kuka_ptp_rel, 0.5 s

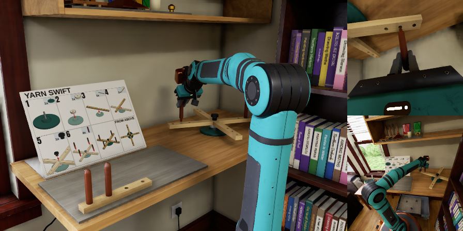R joints 30 -7 106 14 41 -22, 657 -306 147, 65 -19 -74, 28 96 -1, 17. Camera -299 657 481, 69 -67 -28, -69 -72 2

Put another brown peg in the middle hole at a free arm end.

PTP_REL {A1 0.13, A2 0.20, A3 0.04, A4 0.15, A5 0.36, A6 -0.08}
GRIP(0.0)
